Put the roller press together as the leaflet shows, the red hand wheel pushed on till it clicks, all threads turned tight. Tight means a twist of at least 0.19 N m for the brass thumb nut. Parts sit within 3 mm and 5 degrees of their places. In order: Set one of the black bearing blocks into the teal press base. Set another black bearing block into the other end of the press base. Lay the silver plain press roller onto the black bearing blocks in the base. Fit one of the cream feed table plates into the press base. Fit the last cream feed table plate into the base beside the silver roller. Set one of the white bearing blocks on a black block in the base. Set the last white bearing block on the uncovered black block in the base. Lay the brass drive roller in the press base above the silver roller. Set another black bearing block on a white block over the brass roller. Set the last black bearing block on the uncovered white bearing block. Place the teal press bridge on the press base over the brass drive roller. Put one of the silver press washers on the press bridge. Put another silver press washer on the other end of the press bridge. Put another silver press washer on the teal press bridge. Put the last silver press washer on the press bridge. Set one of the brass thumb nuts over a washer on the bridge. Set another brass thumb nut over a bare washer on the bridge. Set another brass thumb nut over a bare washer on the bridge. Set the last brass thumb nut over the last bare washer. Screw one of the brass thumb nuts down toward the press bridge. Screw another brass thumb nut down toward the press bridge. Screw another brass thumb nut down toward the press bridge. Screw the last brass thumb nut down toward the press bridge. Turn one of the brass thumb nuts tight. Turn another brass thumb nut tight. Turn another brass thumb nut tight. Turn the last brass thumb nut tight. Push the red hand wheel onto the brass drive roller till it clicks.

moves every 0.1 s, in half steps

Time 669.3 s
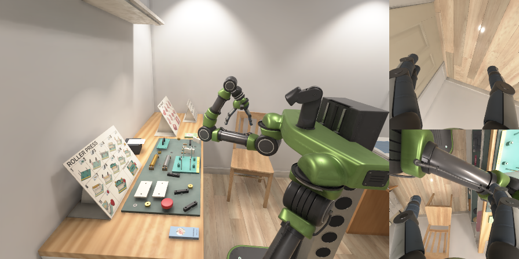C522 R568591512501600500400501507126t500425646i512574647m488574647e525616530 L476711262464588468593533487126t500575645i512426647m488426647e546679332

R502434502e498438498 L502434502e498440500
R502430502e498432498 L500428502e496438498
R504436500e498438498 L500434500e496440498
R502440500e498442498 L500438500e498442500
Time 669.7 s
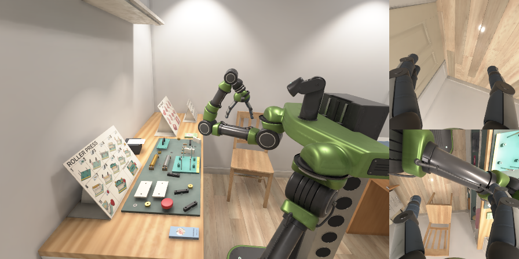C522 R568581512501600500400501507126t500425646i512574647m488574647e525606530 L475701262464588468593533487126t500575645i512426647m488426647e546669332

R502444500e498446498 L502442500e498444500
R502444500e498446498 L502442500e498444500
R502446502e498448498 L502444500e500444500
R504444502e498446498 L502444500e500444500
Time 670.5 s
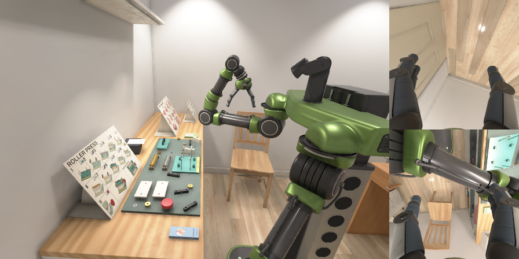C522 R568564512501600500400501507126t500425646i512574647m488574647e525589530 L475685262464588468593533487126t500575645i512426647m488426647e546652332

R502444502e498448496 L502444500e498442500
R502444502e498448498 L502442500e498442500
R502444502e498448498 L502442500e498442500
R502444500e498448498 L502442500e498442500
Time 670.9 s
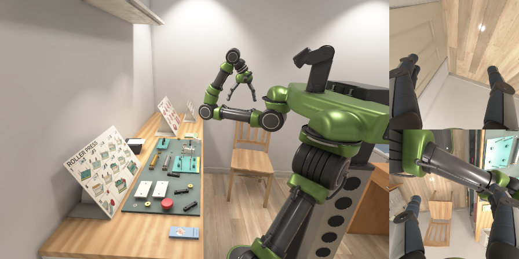C522 R568555512501600500400501507126t500425646i512574647m488574647e525580530 L475675262464588468593533487126t500575645i512426647m488426647e546644332

R504442500e498444498 L502440502e498442500
R504442500e498444498 L502440502e498442500
R504442500e498444498 L502440502e498442500
R502444502e498446498 L502442500e498442500
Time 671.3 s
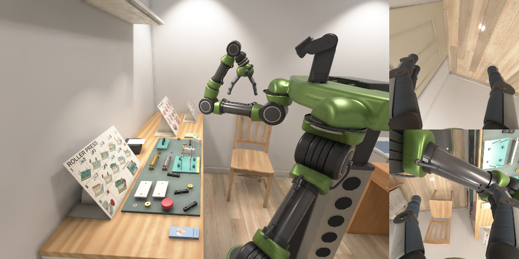C522 R568546512501600500400501507126t500425646i512574647m488574647e525571530 L476666262464588468593533487126t500575645i512426647m488426647e546635332

R502444502e498448498 L502442500e498442500
R502444502e498448498 L502444500e498442500
R502444502e498448498 L502444500e498442500
R504442500e498446496 L502442500e498442500
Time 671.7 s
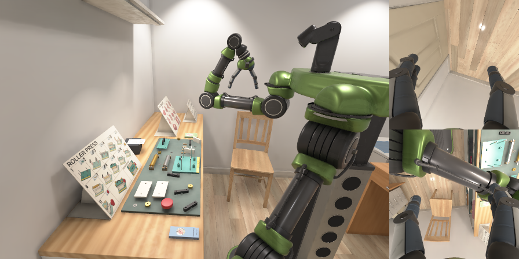C522 R568538512501600500400501507126t500425646i512574647m488574647e525563530 L475659262464588468593533487126t500575645i512426647m488426647e546626332

R504444500e498446496 L502442502e498442500
R504442500e498444496 L502440502e498442500
R502444502e498448498 L502442502e498442500
R502444502e498446498 L502442500e498442500
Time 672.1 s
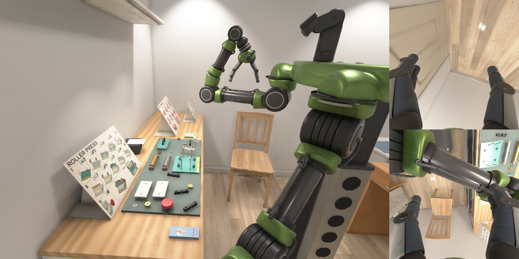C522 R568529512501600500400501507126t500425646i512574647m488574647e525554530 L475650262464588468593533487126t500575645i512426647m488426647e546617332

R502442502e498446498 L502442500e498442500
R504442500e498446496 L502442500e498442500
R504444500e498446496 L502442500e498442500
R504446500e498450496 L502444500e498442500
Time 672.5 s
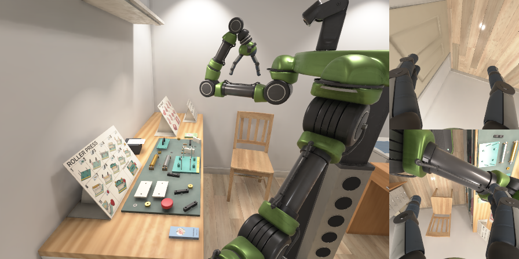C522 R568520512501600500400501507126t500425646i512574647m488574647e525545530 L475640262464588468593533487126t500575645i512426647m488426647e546608332

R504446502e498450498 L502444500e498442500
R502442502e498446498 L502440502e498442500
R502444502e498448498 L502442502e498442500
R502444502e498446496 L502442502e498442500
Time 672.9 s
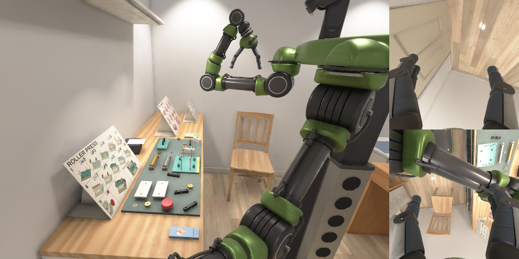C522 R568511512501600500400501507126t500425646i512574647m488574647e525536530 L475631262464588468593533487126t500575645i512426647m488426647e546600332

R504444500e498446496 L502442500e498442500
R504446500e498448496 L502444500e498442500
R504450500e498452496 L502448500e500444500
R504458502e500462496 L502456500e500446502
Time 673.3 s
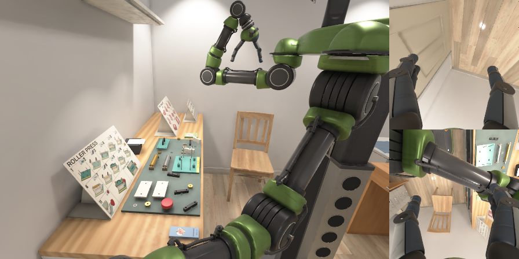C522 R568503512501600500400501507126t500425646i512574647m488574647e525528530 L475623262464588468593533487126t500575645i512426647m488426647e546591332

R502466502e500470496 L502466502e500456502
R502476502 L502474502e500468502
R502484502
hold
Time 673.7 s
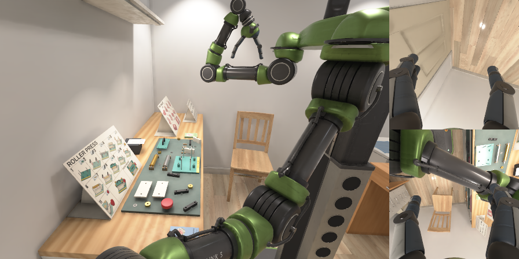C522 R568499512501600500400501507126t500425646i512574647m488574647e525524530 L475620262464588468593533487126t500575645i512426647m488426647e546585332

L502494500
hold
R504498500
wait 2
R504496502 L502494502
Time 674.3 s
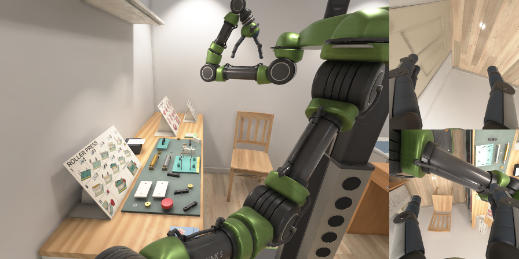C522 R568499512501600500400501507126t500425646i512574647m488574647e525523530 L475619262464588468593533487126t500575645i512426647m488426647e546585332

R504486502e498490498 L502484502e498486500
R504470502e498472498 L502468502e498468500
R504454500e498456496 L502452500e498452500
R504446500e498450496 L504446500e498444500
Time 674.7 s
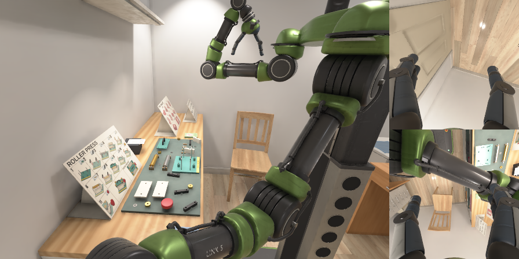C522 R568494512501600500400501507126t500425646i512574647m488574647e525519530 L475614262464588468593533487126t500575645i512426647m488426647e546582332

R504452500e498456496 L504450500e498450500
R504468502 Le498464500
R502484502
hold
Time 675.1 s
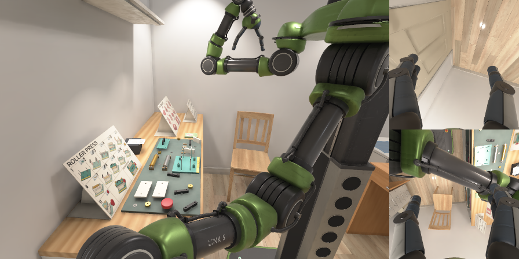C522 R568489512501600500400501507126t500425646i512574647m488574647e525514530 L476610262464588468593533487126t500575645i512426647m488426647e546576332

hold
hold
hold
hold
R514506504498506486500t500507500i500493500m500493500 L492500512500498504500t500492500i500508500m500508500
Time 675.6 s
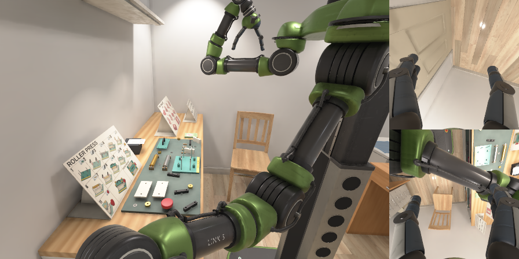C522 R568489512501600500400501507126t500425646i512574647m488574647e525513530 L475610262464588468593533487126t500575645i512426647m488426647e546575332

R522512505497512472500t500512500i500488500m500488500 L481504529502494510500t500488500i500512500m500512500
R530518509497518456500t500511500i500489500m500489500 L460512557505488518500t500488500i500512500m500512500
R536518511498520446500t500511499i500490499m500490499 L442518586507482524500t500489500i500511500m500511500
R540514513500520434500t500511500i500489500m500489500 L431524608511478528500t500489500i500511500m500511500
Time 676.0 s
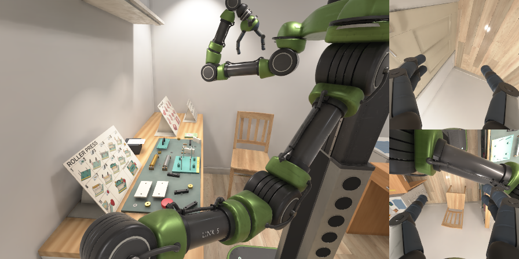C522 R573492513523597497404524516103t500439646i512559647m488559647e526523529 L469612271459585467591542494102t500560646i512441647m488441647e546577335

R544508515502520424500t500511500i500489500m500489500 L432528622515476530500t500489500i500511500m500511500
R545498519503518414500t500512500i500488500m500488500 L438528630517474530500t500489500i500511500m500511500
R543490521505514406500t500511500i500489500m500489500 L444530636521472527500t500489500i500511500m500511500
R533480523507508406500t500511500i500489500m500489500 L452530639523470525500t500489500i500511500m500511500
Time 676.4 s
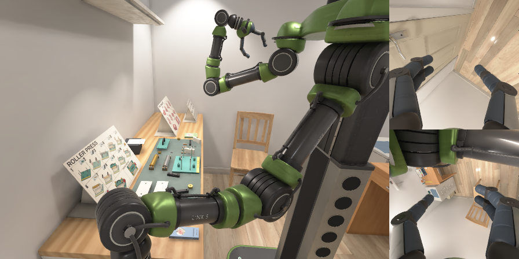C522 R580491516564577495427563525076t500453646i512546647m488546647e531542525 L458616291450581468583555511076t500547646i512454647m488454647e547581344

R521474527509502406500t500512500i500488500m500488500 L460530643525468521500t500489500i500511500m500511500
R507466532511496406500t500512500i500488500m500488500 L470532645527468517500t500489500i500512500m500512500
R493462538511490404500t500512500i500488500m500488500 L480532647528468513500t500488500i500512500m500512500
R477460545509482404500t500512500i500488500m500488500 L492532648530468511500t500488500i500512500m500512500
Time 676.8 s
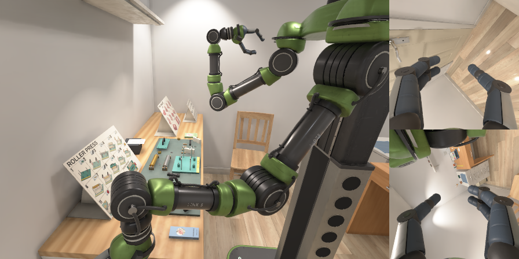C522 R582485521593536500466590529049t500467646i512532647m488532647e540562518 L453621313448580470573560532049t500534646i512467647m488467647e548584352

R463462549509476404500t500512500i500488500m500488500 L500532648530468507500t500487500i500512500m500512500
R444466556507468404500t500508498i500494499m500494499 L510532648530470503500t500493498i500506499m500506499
R426472560505462402500t500503500i500497500m500497500 L518532648530470499500t500497500i500503500m500503500
R404484565501454402500t500506498i500495499m500495499 L528530645532470495500t500493498i500505499m500505499
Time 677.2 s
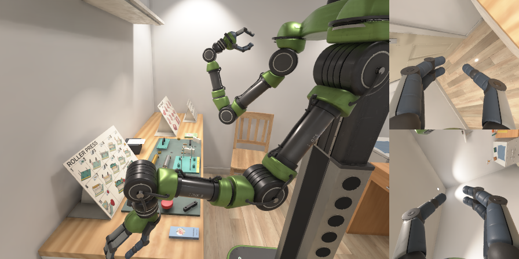C522 R575479529599490514505595530031t500476645i512524646m488524646e553578509 L454626334451583473566555551032t500525645i512475646m488475646e552587359

R388496567497448404500t500514496i500489497m500489497 L536530643532470491500t500485496i500511497m500511497
R374516570491444408500t500503499i500497499m500497499 L544528641532472487500t500497499i500503499m500503499
R364532568485440412500t500496502i500501501m500501501 L550528639530472483500t500504502i500499501m500499501
R362550562482440419500t500492503 L558526636527474481500t500508503
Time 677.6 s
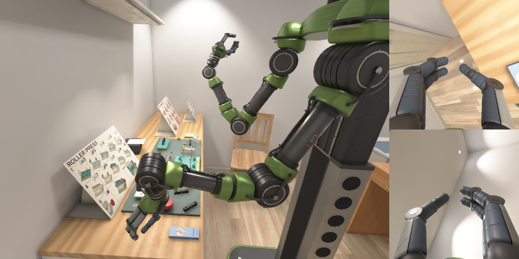C522 R552480542569443544545582535023t500480645i512520646m488520646e569590499 L461632359461590481558540571024t500520645i512480646m488480646e556590365

R366564554478442425500 L566524632527474477500
R381570544478448437500 L574520630525476475500
R399568535478456447500i500501500m500501500 L580518626525476473500
R421560524481464461500 L586516622523478469500
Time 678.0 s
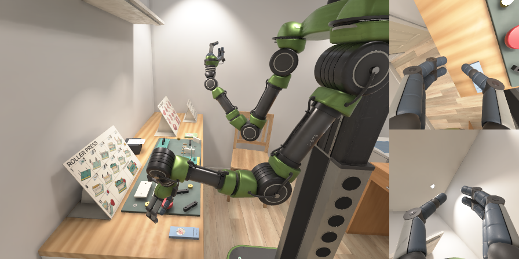C522 R532490550532432565561568541028t500477646i512522647m488522647e582596491 L472635380475596489552523583027t500523646i512478647m488478647e561592370

R438550518485472468500 L589512617523480467500
R462534511489482480500 L591508609519482467500
L587506597517484467500
L570502574513488474500
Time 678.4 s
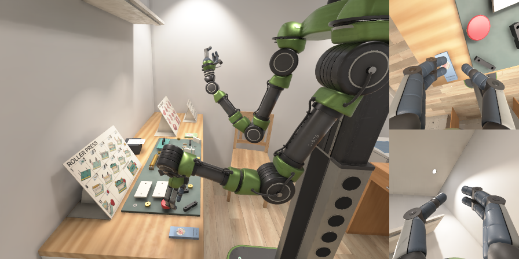C522 R526495552518433572564564543028t500477646i512522647m488522647e587597489 L486637397493600497545506589027t500523646i512478647m488478647e566594373

L551500549509492480500
R502498498 L531500527
hold
hold
